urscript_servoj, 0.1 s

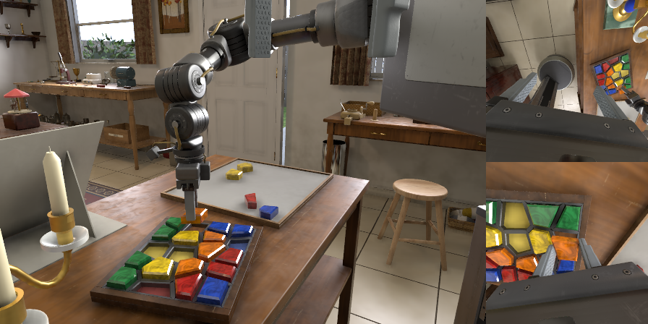R joints 83 42 -108 99 -68 -9 -25, 492 -315 70, 0 0 -100, -14 -99 0, 45. L joints 147 19 -124 125 -49 37 -137, 401 148 418, 0 0 -100, 49 -87 0, 110. Torso joints 785. Base. Camera 506 419 406, -17 -94 -29, -98 18 0
servoj([1.4528, 0.7320, -1.8937, 1.7337, -1.1851, -0.1504, -0.4439]) # right
rq_move(150) # right
servoj([2.5737, 0.3284, -2.1648, 2.1845, -0.8523, 0.6519, -2.3893]) # left
rq_move(0) # left
set_torso([0.785])
set_base([0.000, 0.000, 0.0000])

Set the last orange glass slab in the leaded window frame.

servoj([1.4374, 0.7282, -1.8952, 1.7221, -1.1734, -0.1590, -0.4437]) # right
rq_move(172) # right
set_base([0.000, 0.000, 0.0003])
